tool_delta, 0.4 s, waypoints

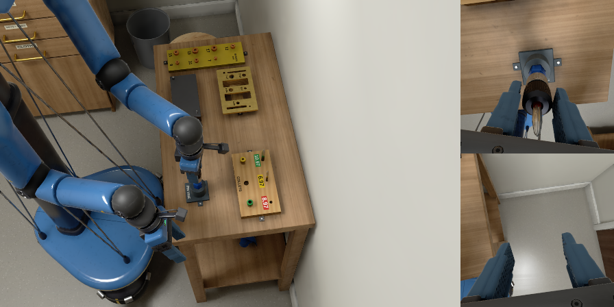R -156 1224 430, 43 88 -18, 10 -24 -96, 60. L -127 1266 670, 0 100 0, -16 0 -99, 40. Base. Camera 1398, -2 87 50, 100 2 0

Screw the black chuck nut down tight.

R500500500 L501500500500500396500 B500500500
